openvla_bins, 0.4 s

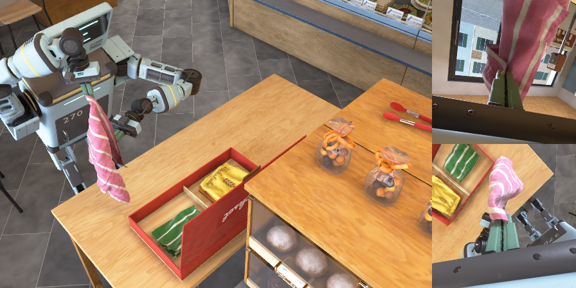R -431 -159 1448, 9 77 63, -99 15 -4, 2. L -405 -2 1636, -48 73 -49, 87 33 -36, 2. Base. Camera 1433, -2 -72 -69

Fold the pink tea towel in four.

128 128 128 128 128 128 0 128 128 128 128 128 128 1 128 128 128
